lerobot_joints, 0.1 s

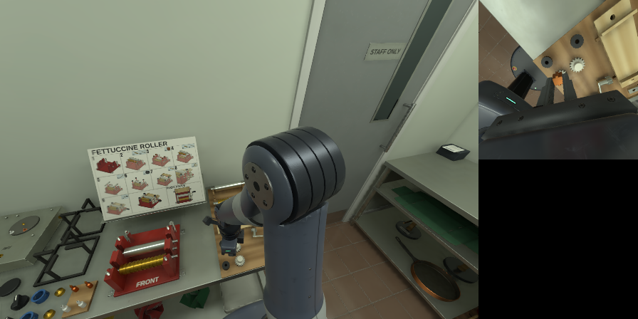R joints -16 22 120 -1 37 -53, 340 79 102, 0 -2 -100, 94 -33 1, 19. Torso joints 568. Base. Camera 25 132 749, 78 -20 -59, -25 -97 0
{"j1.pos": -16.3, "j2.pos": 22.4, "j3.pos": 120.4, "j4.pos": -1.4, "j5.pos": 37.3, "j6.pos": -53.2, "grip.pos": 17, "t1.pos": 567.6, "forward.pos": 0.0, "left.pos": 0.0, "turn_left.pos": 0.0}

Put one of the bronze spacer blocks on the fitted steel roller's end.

{"j1.pos": -25.4, "j2.pos": 23.2, "j3.pos": 113.5, "j4.pos": -0.6, "j5.pos": 43.3, "j6.pos": -34.2, "grip.pos": 10, "t1.pos": 567.7, "forward.pos": 0.1, "left.pos": 0.1, "turn_left.pos": 0.0}
